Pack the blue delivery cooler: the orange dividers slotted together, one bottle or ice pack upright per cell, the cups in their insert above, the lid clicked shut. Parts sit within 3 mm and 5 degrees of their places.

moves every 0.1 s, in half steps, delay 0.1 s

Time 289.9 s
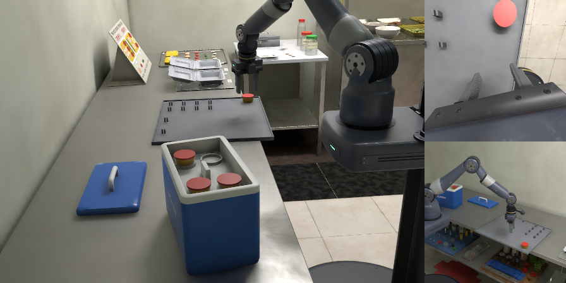C523 R532639690499599514595496530061e567533625

R514522607503526505500
R512522595505524505500
R510520568505522503500
R504512540503516503500
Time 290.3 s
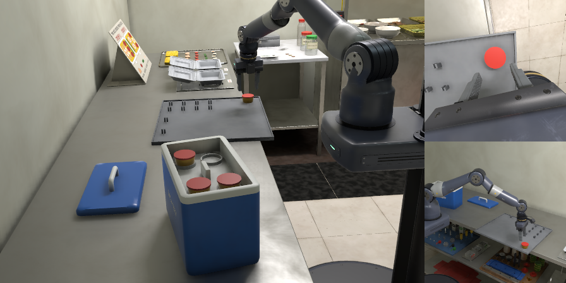C523 R535645711499599516599499513061e569550635

R501504516502508502500
R502498502
hold
hold
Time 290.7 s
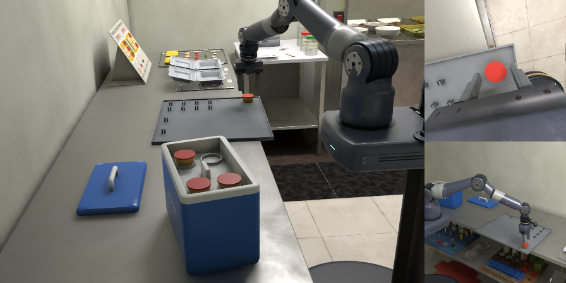C523 R536646715499599517600500507061e569552636

hold
hold
R499498496
R497498493
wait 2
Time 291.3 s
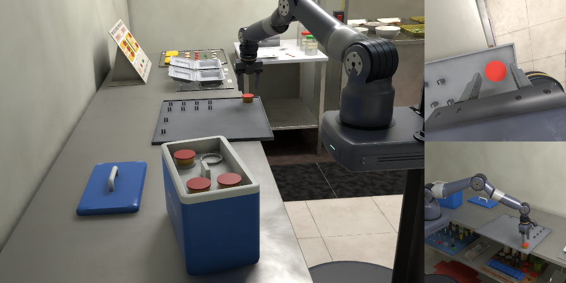C523 R535646714499599517600500507061e569552635

hold
R501518496
R501536494
R499544494
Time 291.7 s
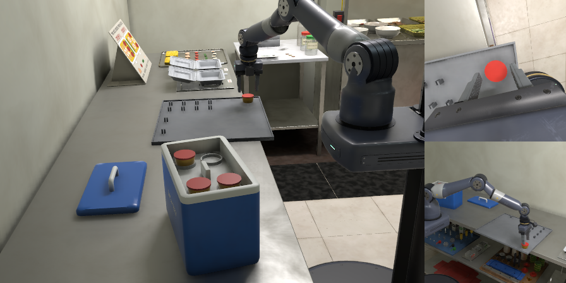C523 R535650714499599517600500507061e568554636

R499536496
R500520498
hold
hold
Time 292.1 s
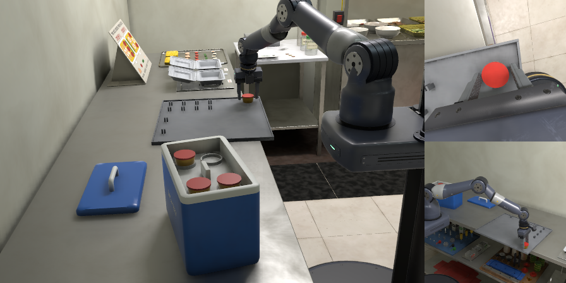C523 R535655714499599517600500507061e568557637

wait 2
R500498498500500500497
hold
R500498498502500500497
hold
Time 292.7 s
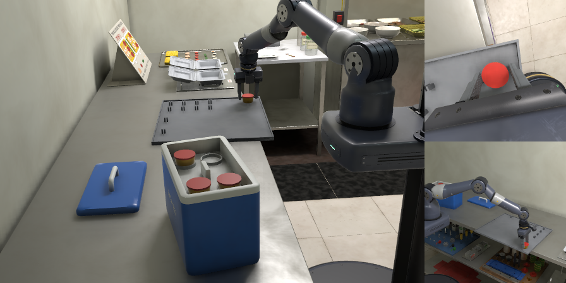C523 R535655714499599517600500507055e568556637

R500498498500500500497
hold
R502498498500500500497
hold
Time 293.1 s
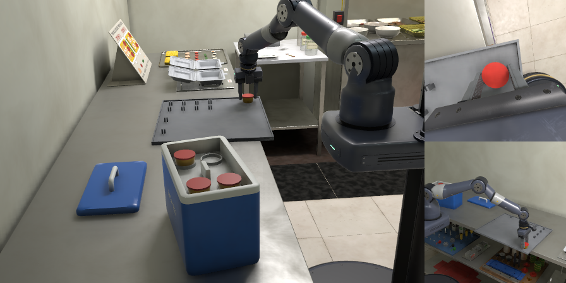C523 R535655714499598517600500507051e568557637

R501494496500498500500
R497474485500492500497
R494454470498486498500
R490448441498480498500
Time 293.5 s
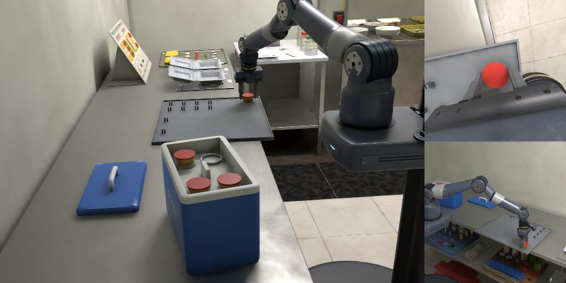C523 R535652712498599517599500511049e568551635

R486454411497474497500
R481458396496472499500
R480462391496474499500
R480466391496476499500
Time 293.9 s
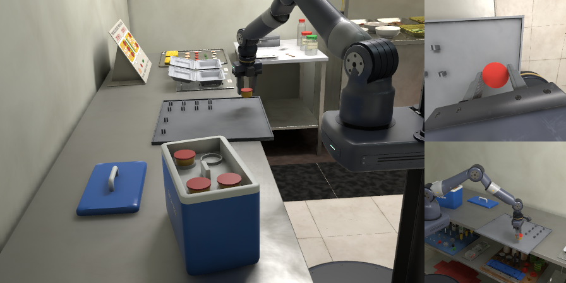C523 R531642693497599515596499530049e567532624

R480468391498476500500
R482470392498476498500
R481470390497476497500
R480472391496476499500
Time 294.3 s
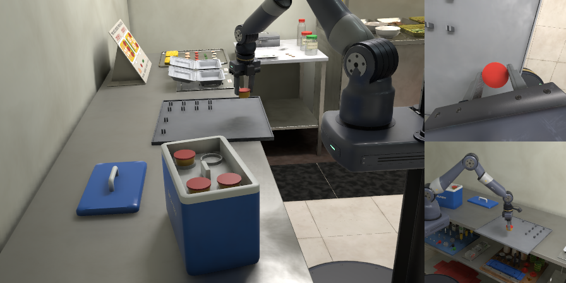C523 R527636670496599513589498546049e566519611

R480472391498478500500
R480474391498478500500
R481474390498478500500
R482474394498478500500
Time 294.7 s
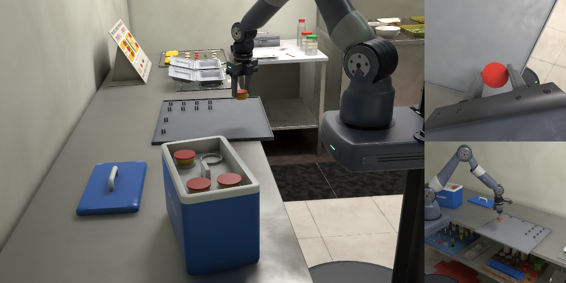C523 R523630647494599511579498561049e566509597

R482474392498478500500
R480476391498480502500
R480476391498480502500
R480476391498478500500
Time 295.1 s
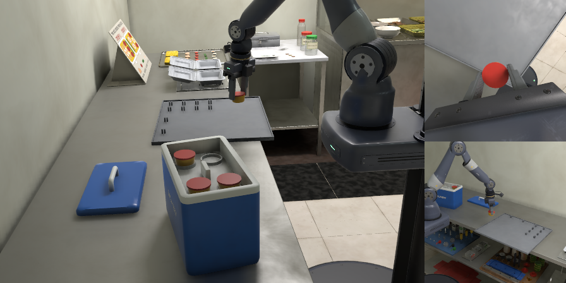C523 R518625623492599509569499573049e568502584

R480476391498478500500
R480476391498480502500
R480476391498480502500
R480476391498478500500
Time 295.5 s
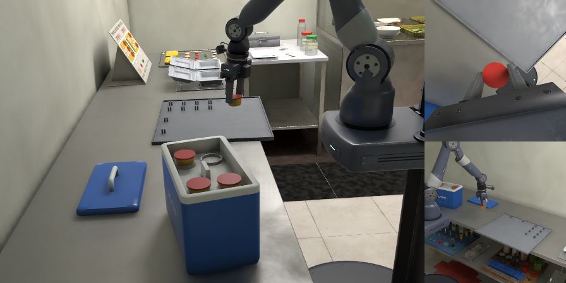C523 R514620600491599507557499582049e571498572

R479476389498478500500
R480478391498478502500
R480478391498478502500
R480478391498480502500
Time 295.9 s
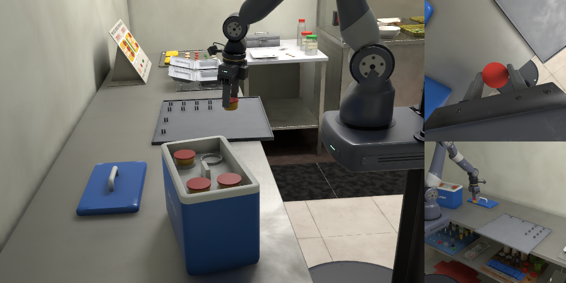C523 R510615577489599505542500591049e574495562

R478478391498478502500
R478478391498478502500
R478478391498478502500
R478480391500478502500
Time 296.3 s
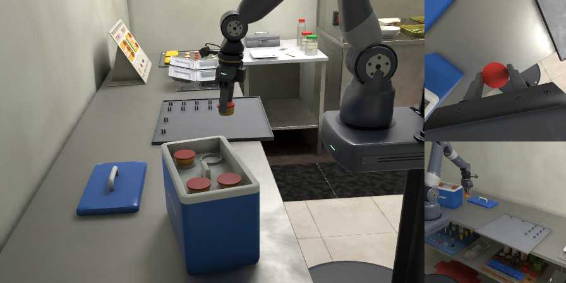C523 R506611553488599503527501596049e575495554

R479480389500476502500
R479480389498476502500
R480482391498476502500
R478486391500474502500
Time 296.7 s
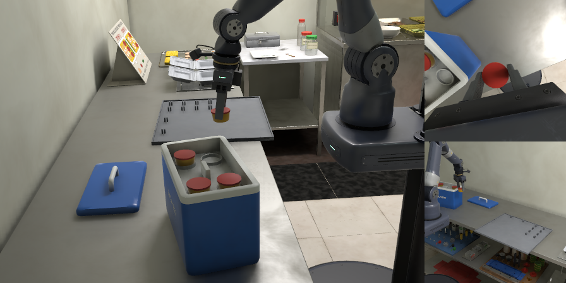C523 R501606529487599500510501600049e572497547

R480488391499474504500
R480492391499472504500
R481496396499470504500
R486506421499474504500
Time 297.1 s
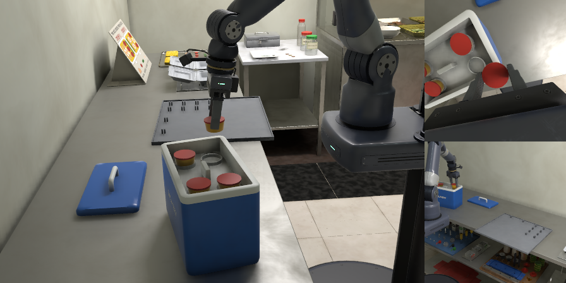C523 R496605505485599498489500599049e568500537

R492512453500480502500
R496508481500488502500
R499502496
hold
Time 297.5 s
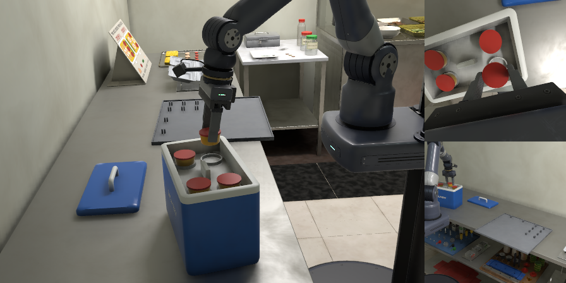C523 R495607496483599497476499597049e566502534

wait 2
R501498504
R503498507
R503498507
hold
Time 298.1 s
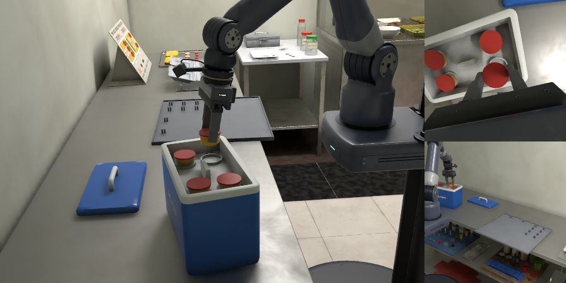C523 R495607496483598496476500597049e566502534

hold
R503522507
R502544509500500498500
R502548509
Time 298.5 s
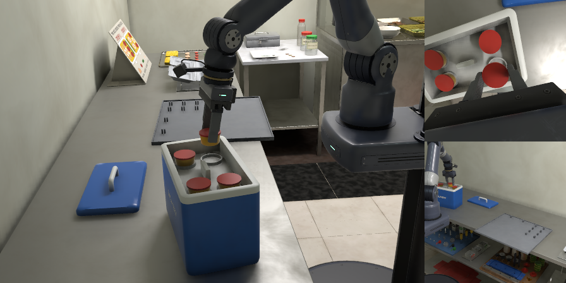C523 R495610497483599496476500597049e564503533

R501536504
R502530502
R502526500
hold
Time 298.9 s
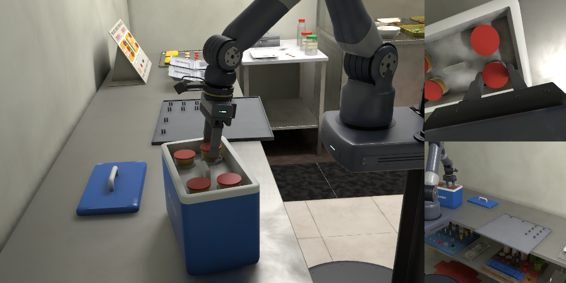C523 R495618498484599496477500597049e560506532

R502502502
R502500502
hold
R502500502500500500512
hold
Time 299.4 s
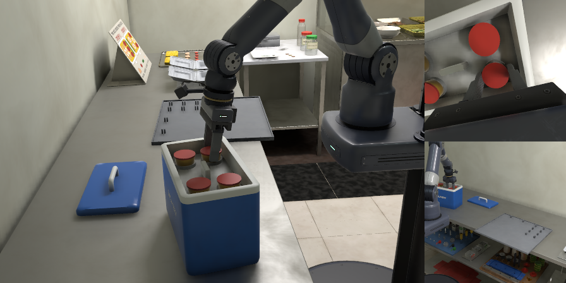C523 R495619498484599497476500597049e560506531

hold
hold
R502494502
R502472502
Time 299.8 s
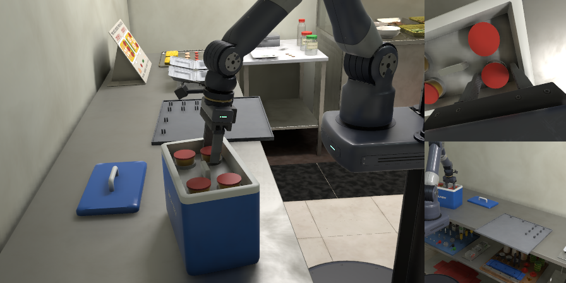C523 R495619498484599497476500597061e560506532

R497448503500496500500
R485442511502484500500
R469452522504472501500
R453466531506466501500
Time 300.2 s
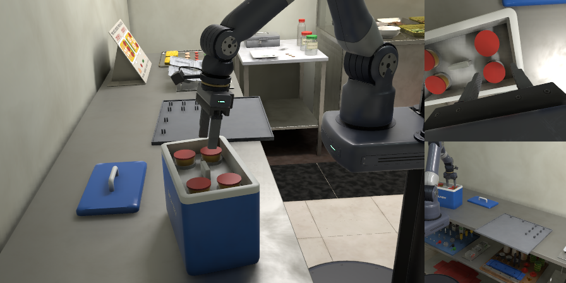C523 R491609500484599496466498594061e563503535

R443476537508464502500
R436484541508462502500
R432490543508462502500
R429494544508462502500
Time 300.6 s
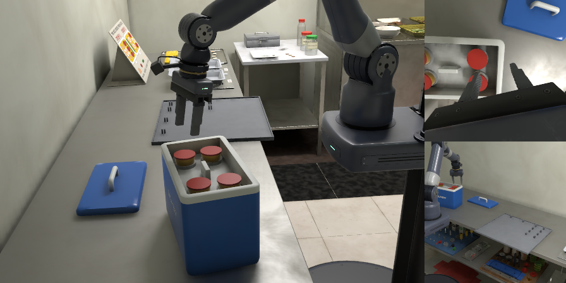C523 R478605508484599497441493581061e556507537

R429494544507462504500
R429496546507464504500
R427500546508464502500
R425504545508462502500
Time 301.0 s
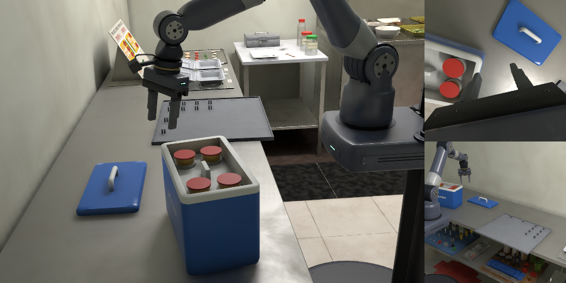C523 R462605517484599498421488561061e546514540

R425506545508462502500
R429512546506464501500
R431522545506464501500
R432532543508462502500
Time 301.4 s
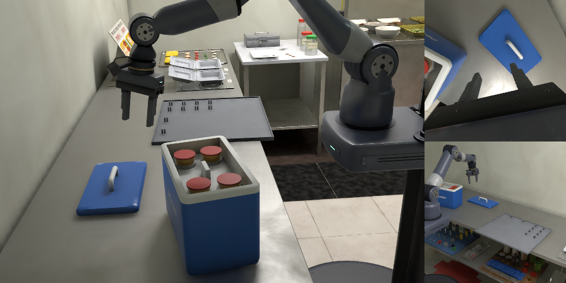C523 R446608527484599498408486536061e535526543

R434544541508462502500
R439562538507464504500
R445578535507466504500
R460592526506470501500
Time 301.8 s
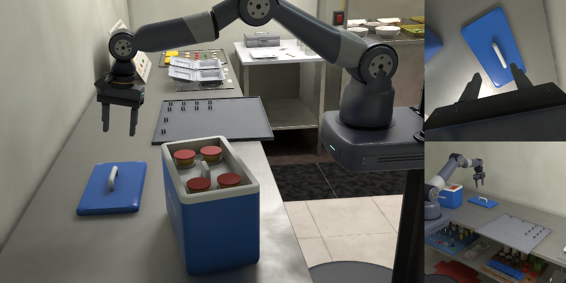C523 R432621535484599499402484509061e523544546

R473596519504478501500
R486582509502486502500
R495560503502492502500
R502532502
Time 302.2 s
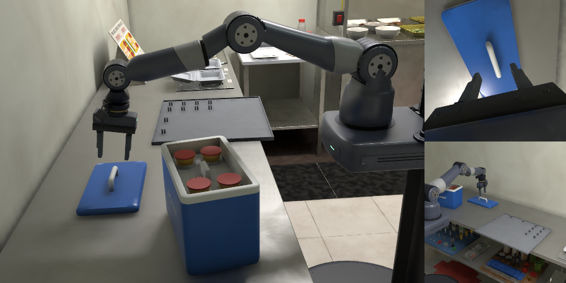C523 R428639537484599499401484496061e518557547

hold
R502498500
hold
R502502500500500500465
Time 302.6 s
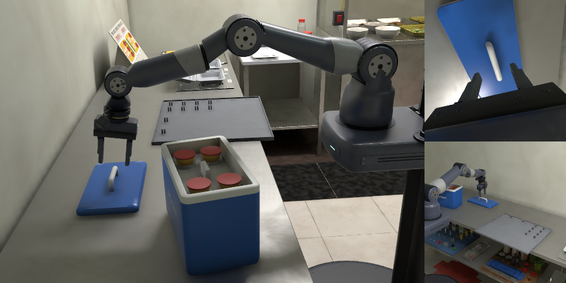C523 R428640537483599499401483496061e518557547

R498516502
R496532501
R494542501
R494542501
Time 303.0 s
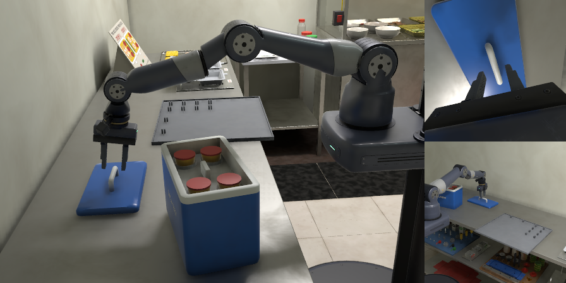C523 R427647537483599500401483496033e517563547

R496536501
R496528501
R498516500
hold
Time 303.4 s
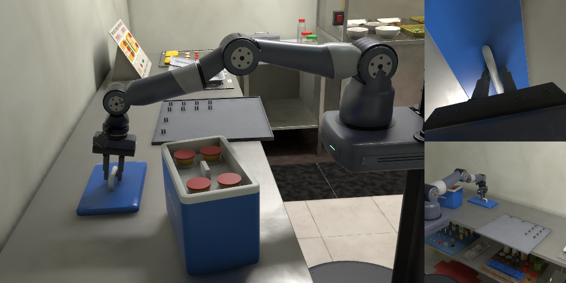C523 R426653537484599500401484496026e516570547

hold
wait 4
R504498501
hold
hold
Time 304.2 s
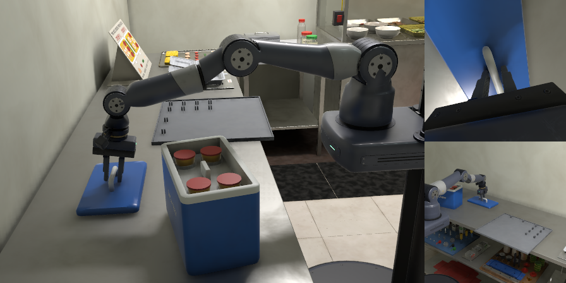C523 R426653537483599499401483496026e516570547

R502498500
hold
R502498500500502500474
hold
hold
